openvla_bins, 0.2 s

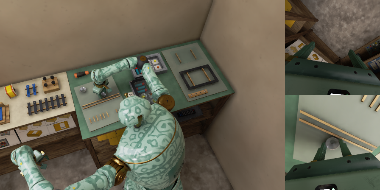R -271 -5 1532, -4 54 84, -46 74 -49, 42. L -556 385 1214, -4 53 85, -56 69 -46, 110. Base. Camera 2138, 5 -53 -85

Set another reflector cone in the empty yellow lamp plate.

130 116 111 128 128 128 87 128 128 128 128 128 128 255 128 128 128
